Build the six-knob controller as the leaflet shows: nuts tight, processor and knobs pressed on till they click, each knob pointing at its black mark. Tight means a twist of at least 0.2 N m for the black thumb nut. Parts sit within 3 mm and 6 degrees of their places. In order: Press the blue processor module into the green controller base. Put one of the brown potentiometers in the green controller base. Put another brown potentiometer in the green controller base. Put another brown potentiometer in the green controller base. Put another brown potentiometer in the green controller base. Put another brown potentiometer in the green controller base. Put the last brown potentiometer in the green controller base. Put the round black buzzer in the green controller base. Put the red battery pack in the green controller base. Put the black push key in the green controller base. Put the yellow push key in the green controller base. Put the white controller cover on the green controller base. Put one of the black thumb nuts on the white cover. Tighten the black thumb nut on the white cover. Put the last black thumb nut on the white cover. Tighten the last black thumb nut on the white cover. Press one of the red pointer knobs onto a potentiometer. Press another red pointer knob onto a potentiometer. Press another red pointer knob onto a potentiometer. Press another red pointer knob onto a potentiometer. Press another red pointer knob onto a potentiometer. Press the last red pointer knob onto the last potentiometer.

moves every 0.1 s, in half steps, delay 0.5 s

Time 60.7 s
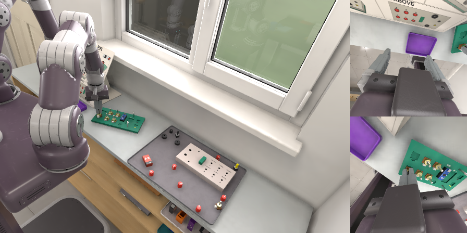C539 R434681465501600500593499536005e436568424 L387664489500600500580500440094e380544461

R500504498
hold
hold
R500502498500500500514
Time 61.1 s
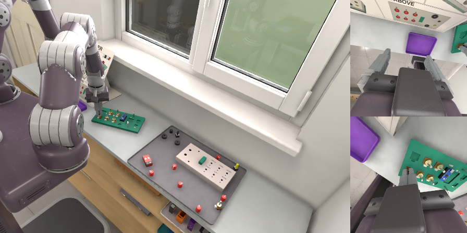C539 R434684465500600500594500533005e437570425 L387664489500600500580500440094e380544461

R500502498500500500509
hold
hold
R500480496
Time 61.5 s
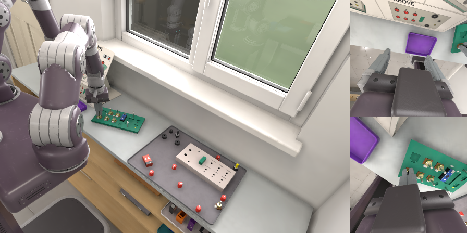C539 R434684465500600500594500533005e436570425 L387664489500600500580500440094e380544461

R500448496
R521432483500508500500
R555436457500522500500
R582456435500530500500
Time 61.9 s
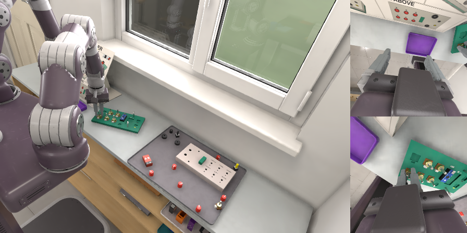C539 R434685465500600500594500533014e436570425 L387664489500600500580500440094e380544461

R599478421500534500500
R605496418498534500500
R603500418498534500500
R605502418498534500500
